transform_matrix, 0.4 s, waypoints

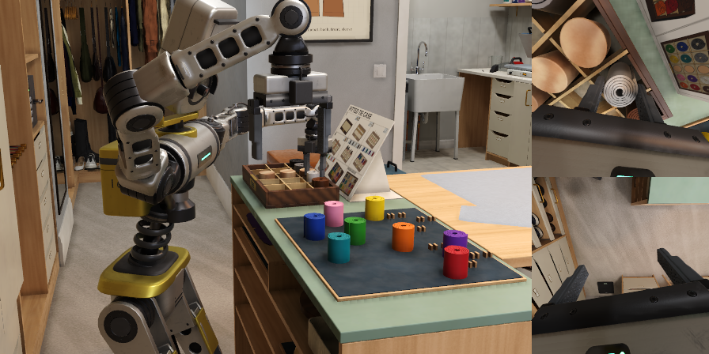R 378 -413 391, 0 0 -100, 81 59 0, 110. L 295 692 78, 0 0 -100, 92 -40 0, 49. Base. Camera 532 -1431 602, -18 95 -24, 98 19 -1
right matrix: -0.588 0.809 0.001 0.378 0.809 0.588 0.002 -0.413 0.001 0.002 -1.000 0.391; gripper: 0.110
left matrix: 0.399 0.917 -0.001 0.295 0.917 -0.399 -0.005 0.692 -0.005 0.001 -1.000 0.078; gripper: 0.049
base: 0.000 0.000 0.000

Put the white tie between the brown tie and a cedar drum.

left matrix: 0.399 0.917 -0.001 0.295 0.917 -0.399 -0.005 0.691 -0.005 0.001 -1.000 0.071; gripper: 0.067
